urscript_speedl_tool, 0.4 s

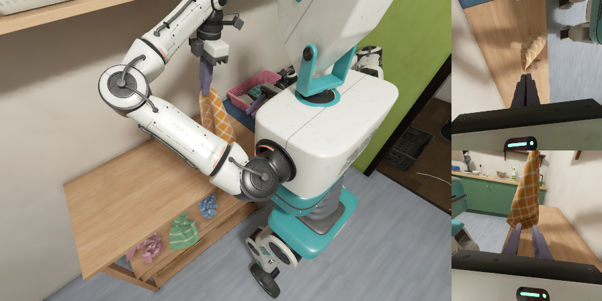R 61 570 713, -77 24 -59, -60 0 80, 28. L -101 356 580, -23 97 2, 58 16 -80, 2. Base. Camera 773, -7 75 66, 100 9 0

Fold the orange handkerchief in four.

speedl(in_tool([0.000, 0.000, 0.000, 0.00, 0.00, 0.00]), a=5) # right
rq_move(200) # right
speedl(in_tool([0.000, 0.000, 0.000, 0.00, 0.00, 0.00]), a=5) # left
rq_move(255) # left
set_base([0.000, 0.000, 0.000])
